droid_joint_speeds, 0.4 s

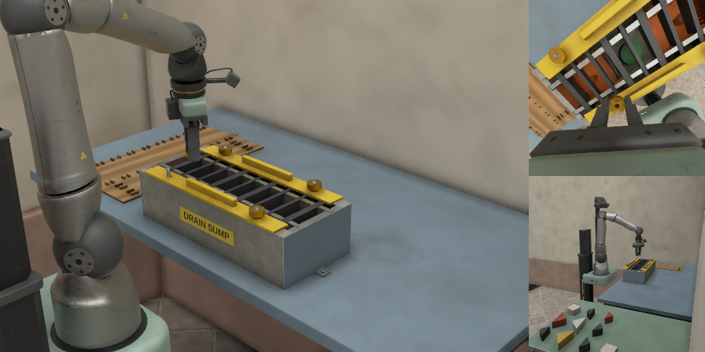R joints 50 -10 65 121 10 64 -142, 366 126 170, 0 -1 -100, -48 -88 1, 27. Torso joints 397. Base. Camera -528 -1010 777, 63 65 -42, 72 -70 -2

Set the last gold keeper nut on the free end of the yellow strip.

[-0.37, 0.01, 0.01, 0.06, -0.01, -0.07, -0.71, 1.00, 0.002, 0.000, 0.000, 0.000]
